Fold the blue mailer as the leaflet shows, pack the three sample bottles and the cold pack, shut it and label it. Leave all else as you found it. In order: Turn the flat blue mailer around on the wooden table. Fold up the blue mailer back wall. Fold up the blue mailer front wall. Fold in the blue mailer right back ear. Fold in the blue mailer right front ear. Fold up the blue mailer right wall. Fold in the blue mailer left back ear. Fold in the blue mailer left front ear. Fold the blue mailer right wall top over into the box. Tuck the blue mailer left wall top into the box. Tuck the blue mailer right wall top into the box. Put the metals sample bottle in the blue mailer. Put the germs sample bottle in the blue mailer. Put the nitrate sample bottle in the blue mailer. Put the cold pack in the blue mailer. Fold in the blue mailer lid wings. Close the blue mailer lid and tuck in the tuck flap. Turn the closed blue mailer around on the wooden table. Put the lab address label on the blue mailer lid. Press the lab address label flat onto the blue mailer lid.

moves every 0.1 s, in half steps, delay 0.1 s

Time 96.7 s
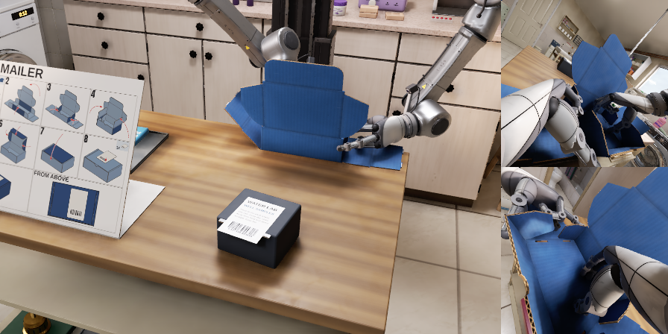C530 R535646539494600496529498404049t513518634i525583636m507583635r490543572e461543576 L566641537408523532535511593099t508517631i522459572m505344619r489457571e654560568

Lt503479503i500497497m500507506
L498502500t504477501m500509507
Lt504477499m500510507
Lt504477498
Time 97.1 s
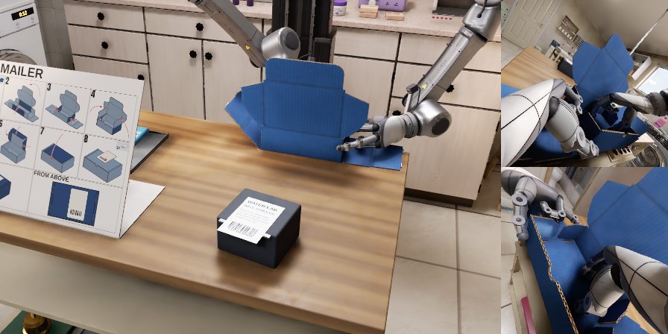C530 R535646539493600496529499404049t513518634i526584635m507583635r490543572e461543576 L567641537408523532535512593080t511497634i522455569m506347622r489457571e655560569

Lt504476497m500507505
hold
Rm499501500
Lt500499501m499502501
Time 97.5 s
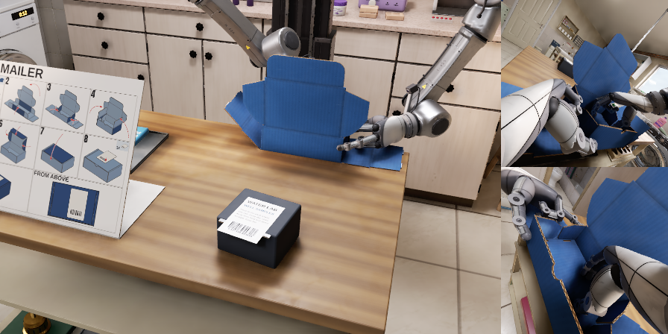C530 R535646539493600496529499404049t513519634i525584635m507583635r490543572e461543576 L567641537408523532535512593076t512492633i522455569m506345620r489457571e654560569

R500514508t499495500i502506501m499503500 Lt500499502m499503503
R500472510t499493500i502507500m500505500 Lm499505504
R499424513504498499500t499495500i502507500e483432489 Lt501493502m499505504
R490396519499488494500t500499500i499500500m500501500e460410494 Lt502490501m499506504
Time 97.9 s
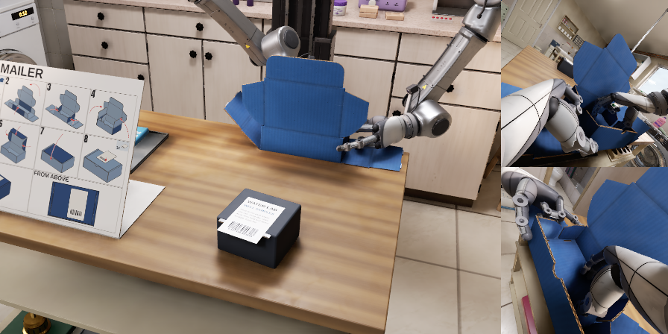C530 R534642539493600497529499404059t512513634i527590636m506587635r490543572e459536575 L566641536408523532535511593079t511496635i522455569m505346621r489457571e654560568

R477398527494474491500t500502500i499496500m500499500e427420511 Lt502487500
R460410535491460486500e389446535
R447418540490450480500i499497500e363466559
R438426544487444476500e355482579
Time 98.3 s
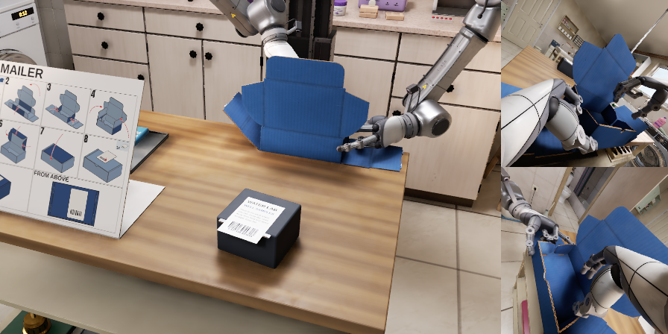C530 R528620545502600490549491413057t513514634i526588636m507587635r490543572e437523582 L566641536408523532535512593076t511492635i522455569m504345620r489457571e654560568

R432436545487444476500e355502599
R417456544487450478500e359524619
R398476542490456482500e370554639
R386498540492462483500
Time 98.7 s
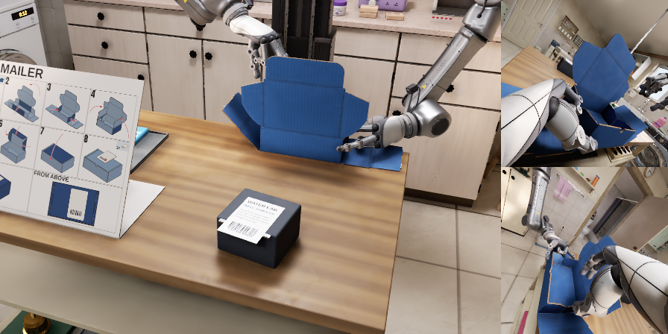C530 R513607553522596484575473440056t513515634i525586636m507587635r490543572e408526607 L566641536408523532535512593076t512492635i522455569m504345619r489457571e654560568

R381508539492464483500
R381520537491466486500e441582639
R386532534491468488500e466576613
R406560528494478491500e487566576
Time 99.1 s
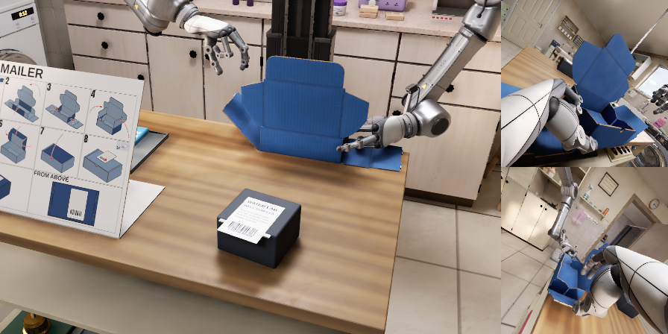C530 R489609561535592485585462463056t513515634i525586636m507587635r490543572e394543636 L566641536408523532535511593076t512492635i522455569m504345619r489457571e655560568

R428588519499488494500
R447606511
R463608508
R487594505
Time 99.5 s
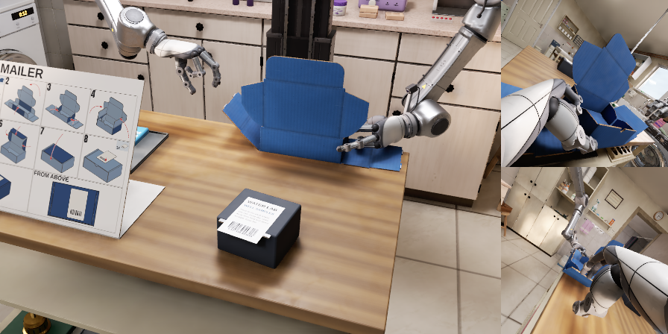C530 R474628564540591487586458471056t513515634i525586636m507587635r490543572e396557642 L566641536408523532535511593076t512492635i522455569m504345619r489457571e655560568

R512570498
R536542488
R548522486
R535508491
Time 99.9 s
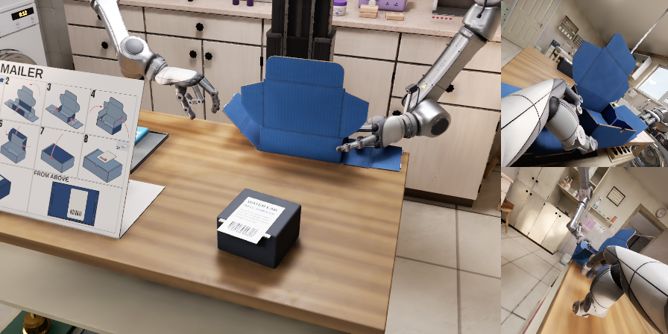C530 R478641563540591487586458471056t513515634i525586636m507587635r490543572e401565638 L566641536408523532535511593076t512492635i522455569m504345619r489457571e655560568

hold
hold
hold
R500502502
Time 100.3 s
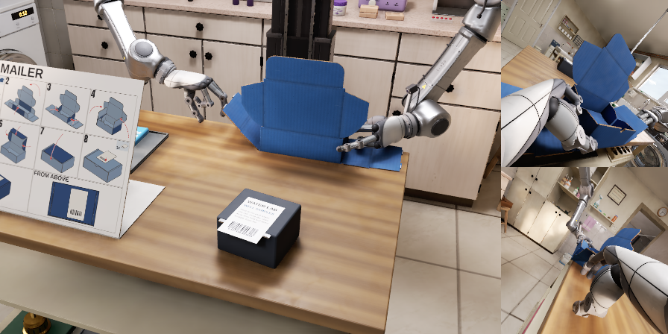C530 R481642562540591487586458471056t513515634i525586636m507587635r490543572e402566638 L566641536408523532535512593076t512492635i522455569m504345619r489457571e654560568

hold
hold
hold
R501502504
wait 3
R513490493
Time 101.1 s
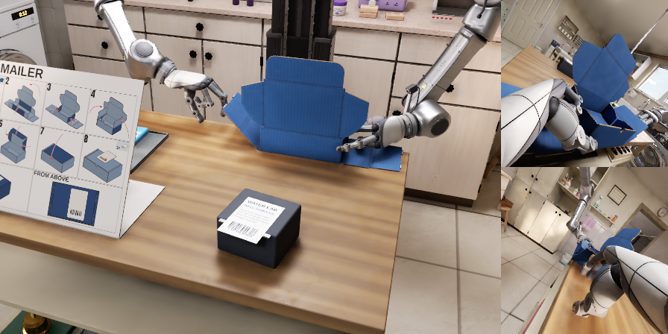C530 R481642562540591487586458471056t513515634i525586636m507587635r490543572e402566638 L566641536408523532535512593076t512492635i522455569m504345619r489457571e654560568

R525482485
R530478479498498500500
R531476481
R532464485500498500500
